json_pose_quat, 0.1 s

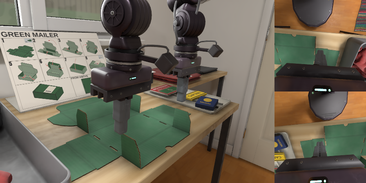R 344 -135 95, -2 0 -100, 1 100 0, 0. L 331 123 95, 5 0 -100, 1 100 0, 0. Base. Camera 78 354 276, 64 -70 -30, -73 -68 4
{"right": {"position": [0.344, -0.135, 0.095], "rotation": [0.008, -0.007, -1.000, 0.001], "gripper": 0.000}, "left": {"position": [0.331, 0.123, 0.095], "rotation": [0.025, 0.003, 1.000, 0.000], "gripper": 0.000}, "base": [0.000, 0.000, 0.000]}

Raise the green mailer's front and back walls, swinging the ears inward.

{"right": {"position": [0.387, -0.129, 0.095], "rotation": [0.037, -0.007, -0.999, 0.002], "gripper": 0.040}, "left": {"position": [0.327, 0.117, 0.094], "rotation": [0.102, 0.003, 0.995, 0.002], "gripper": 0.040}}
